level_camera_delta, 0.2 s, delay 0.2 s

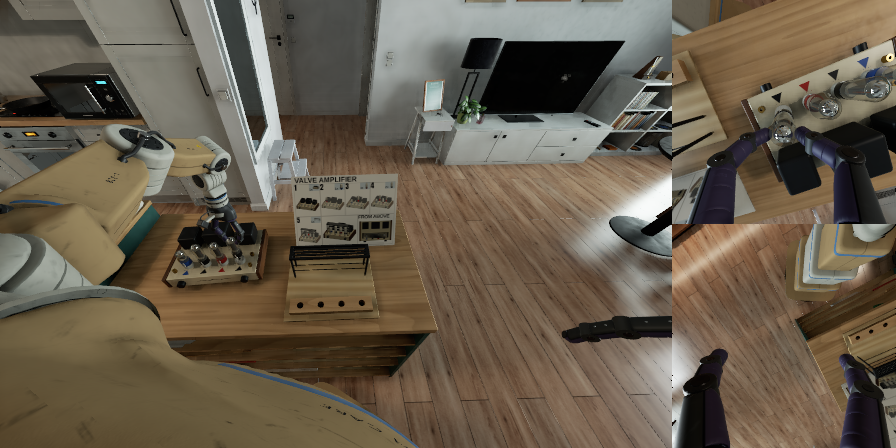R 372 306 61, 0 100 0, -88 0 48, 126, tips 0 -74 146, 0 74 147. L -356 583 488, -4 99 -13, -97 0 24, 26, tips 0 21 146, 0 -22 147. Base. Head 29 46. Camera 1584, 0 72 69, 100 0 0

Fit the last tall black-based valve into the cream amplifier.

R500500500500500500500 L499500499500500500485t500491497i500514496 B500500500
